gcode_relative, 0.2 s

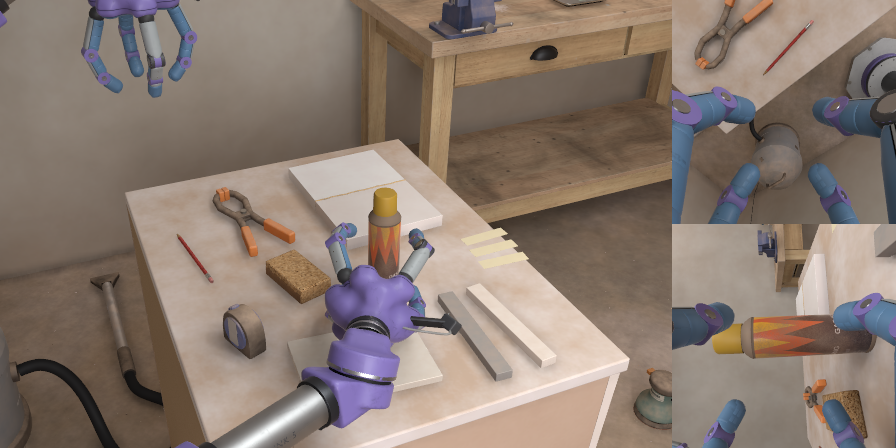R 781 -422 942, 89 44 -9, -37 61 -70, 119, tips 0 -70 179, 69 0 179, 0 69 179, -69 0 179. L 738 -2 1170, 0 0 -100, -45 -89 0, 75, tips 0 47 179, 47 0 179, 0 -47 179, -47 0 179. Camera -51 -923 1637, 69 48 -54, 57 -82 -1

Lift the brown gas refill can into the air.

T1 G91 G1 X2.1 Y2.5 Z-0.2 A-0.2 B-0.1 C0.0 S119.3
T2 G91 G1 X0.0 Y0.0 Z0.0 A0.0 B0.0 C0.0 S75.1
